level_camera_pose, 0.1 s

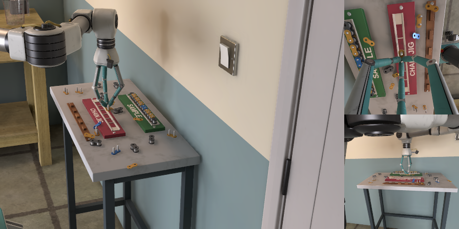R -205 690 1653, -1 100 0, -97 -1 25, 2, tips 0 -7 199, 7 4 200, -7 4 199. Base. Camera 756, 1 40 92, 100 -3 0
R449673663499600500403499525002t500500500i500500500m500500500 B500500500

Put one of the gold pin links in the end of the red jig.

R453675651499600500401499516000t500504499i494497498m505497498
